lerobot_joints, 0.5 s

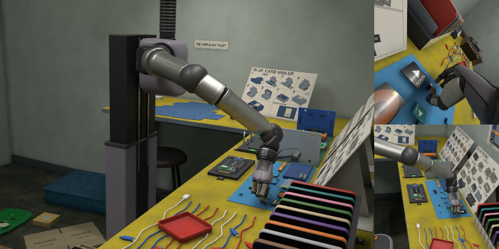R joints 87 35 54 61 72 74 -53, 566 -330 17, 0 0 -100, 2 -100 0, 7, tips 15 26 90, 15 53 92, 5 37 62, -8 34 55. Torso joints 811. Base. Camera 831 -1435 515, -42 88 -24, 90 44 4
{"j1.pos": 86.5, "j2.pos": 34.9, "j3.pos": 54.0, "j4.pos": 61.5, "j5.pos": 71.8, "j6.pos": 73.9, "j7.pos": -53.5, "grip.pos": 8, "thumb_x.pos": 14.6, "thumb_y.pos": 25.5, "thumb_z.pos": 90.4, "index_x.pos": 14.9, "index_y.pos": 52.9, "index_z.pos": 91.7, "middle_x.pos": 5.2, "middle_y.pos": 36.6, "middle_z.pos": 62.2, "ring_x.pos": -8.0, "ring_y.pos": 33.5, "ring_z.pos": 55.1, "t1.pos": 810.8, "forward.pos": 0.0, "left.pos": 0.0, "turn_left.pos": 0.0}

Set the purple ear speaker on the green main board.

{"j1.pos": 84.9, "j2.pos": 34.0, "j3.pos": 53.8, "j4.pos": 60.0, "j5.pos": 71.6, "j6.pos": 72.5, "j7.pos": -53.5, "grip.pos": 8, "thumb_x.pos": 14.8, "thumb_y.pos": 25.8, "thumb_z.pos": 90.4, "index_x.pos": 15.0, "index_y.pos": 53.4, "index_z.pos": 91.6, "middle_x.pos": 5.2, "middle_y.pos": 36.6, "middle_z.pos": 62.4, "ring_x.pos": -8.1, "ring_y.pos": 33.6, "ring_z.pos": 54.7, "t1.pos": 810.8, "forward.pos": 0.0, "left.pos": 0.0, "turn_left.pos": 0.0}
